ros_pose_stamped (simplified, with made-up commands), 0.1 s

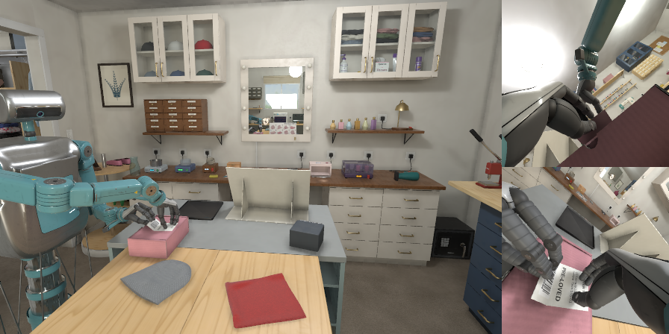R 562 72 90, 1 2 -100, 34 94 2, 25, tips 15 26 125, 21 66 125, 4 66 125. L 482 67 104, 90 -17 -41, -40 8 -91, 3, tips 15 -35 124, 21 -53 125, 5 -52 124. Base. Camera 1056 -974 585, -13 97 -22, 99 14 -1
right_pose: {position: {x: 0.5618, y: 0.0720, z: 0.0904}, orientation: {x: 0.174, y: 0.985, z: 0.011, w: 0.004}}
right_gripper: {position: 0.0247}
right_thumb: {thumb_x: 0.0153, thumb_y: 0.0264, thumb_z: 0.1245}
right_index: {index_x: 0.0210, index_y: 0.0662, index_z: 0.1252}
right_middle: {middle_x: 0.0041, middle_y: 0.0659, middle_z: 0.1251}
left_pose: {position: {x: 0.4824, y: 0.0674, z: 0.1040}, orientation: {x: -0.533, y: 0.648, z: -0.418, w: 0.349}}
left_gripper: {position: 0.0031}
left_thumb: {thumb_x: 0.0149, thumb_y: -0.0348, thumb_z: 0.1240}
left_index: {index_x: 0.0208, index_y: -0.0535, index_z: 0.1253}
left_middle: {middle_x: 0.0050, middle_y: -0.0523, middle_z: 0.1243}
base: {forward: 0.0000, left: 0.0000, turn_left: 0.000}

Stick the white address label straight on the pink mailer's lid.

right_pose: {position: {x: 0.5615, y: 0.0708, z: 0.0804}, orientation: {x: 0.173, y: 0.985, z: 0.012, w: 0.003}}
right_gripper: {position: 0.0233}
right_thumb: {thumb_x: 0.0143, thumb_y: 0.0292, thumb_z: 0.1245}
right_index: {index_x: 0.0212, index_y: 0.0658, index_z: 0.1256}
right_middle: {middle_x: 0.0041, middle_y: 0.0674, middle_z: 0.1259}
left_pose: {position: {x: 0.4841, y: 0.0673, z: 0.1076}, orientation: {x: -0.533, y: 0.647, z: -0.418, w: 0.349}}
left_gripper: {position: 0.0132}
left_thumb: {thumb_x: 0.0159, thumb_y: -0.0294, thumb_z: 0.1240}
left_index: {index_x: 0.0208, index_y: -0.0603, index_z: 0.1254}
left_middle: {middle_x: 0.0050, middle_y: -0.0603, middle_z: 0.1253}
base: {forward: -0.0001, left: 0.0002, turn_left: 0.000}
